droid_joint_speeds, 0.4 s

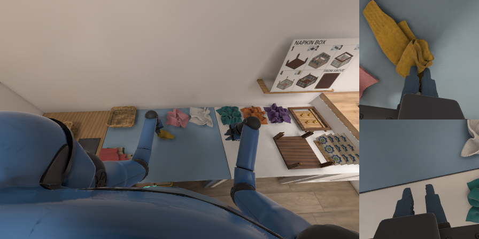R joints 2 13 95 13 -102 -108, 535 -179 942, 11 22 -97, 93 32 18, 22. L joints 12 9 81 1 -86 -151, 504 299 833, 8 -1 -100, -65 76 -6, 7. Torso joints 777. Base. Camera 99 19 1690, 54 15 -83, 27 -96 0

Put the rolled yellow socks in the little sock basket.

[0.00, 0.00, 0.00, 0.00, 0.00, 0.00, 0.76, -0.32, 0.10, -0.11, -0.43, -0.14, 0.06, 0.94, 0.000, 0.000, 0.000, 0.000]
